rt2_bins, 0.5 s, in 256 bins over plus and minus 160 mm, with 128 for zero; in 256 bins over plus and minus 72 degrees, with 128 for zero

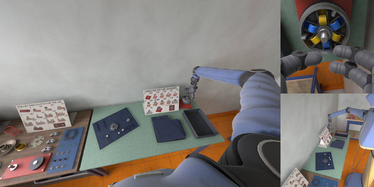R 724 -841 916, -3 -18 -98, 94 -33 3, 15, tips 0 -20 159, 15 20 161, -15 14 159. Base. Camera 136 -36 1733, 69 -21 -69, -29 -96 -1

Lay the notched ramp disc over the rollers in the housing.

0 128 128 140 128 128 128 231 128 129 127 128 128 128 128 128 128 128 128 128
